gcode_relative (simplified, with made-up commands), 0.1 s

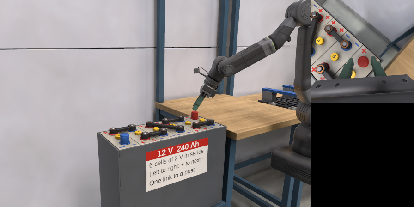R 415 378 941, 34 36 -87, 73 -68 -1, 45. Base. Camera -478 1168 1236, 82 -52 -23, -53 -85 0

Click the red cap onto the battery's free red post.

G91 G1 X-5.9 Y-7.0 Z17.5 A0.0 B0.0 C0.0 S84.9
